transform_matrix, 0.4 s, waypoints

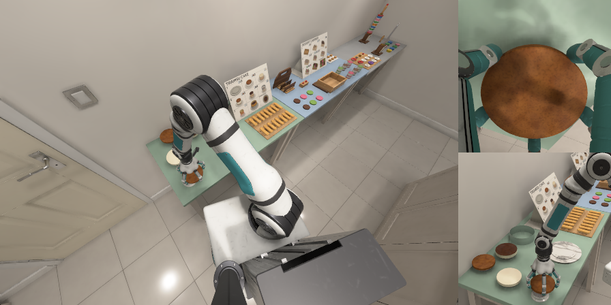R 446 251 55, 0 0 -100, -100 8 0, 119, tips 0 -68 147, 64 -21 147, 39 53 147, -41 55 146, -63 -21 147. Base. Camera 8 168 888, 51 -17 -84, -31 -95 0
matrix: -0.084 -0.996 -0.003 0.446 -0.996 0.084 0.004 0.251 -0.004 0.004 -1.000 0.055; gripper: 0.119; thumb: 0.000 -0.068 0.147; index: 0.064 -0.021 0.147; middle: 0.039 0.053 0.147; ring: -0.041 0.055 0.146; little: -0.063 -0.021 0.147
base: 0.000 0.000 0.000

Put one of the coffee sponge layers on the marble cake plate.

matrix: -0.488 -0.873 0.001 0.489 -0.873 0.488 -0.003 0.156 0.002 -0.002 -1.000 0.061; gripper: 0.104; thumb: 0.000 -0.059 0.147; index: 0.049 -0.016 0.146; middle: 0.031 0.043 0.147; ring: -0.031 0.043 0.147; little: -0.051 -0.017 0.147
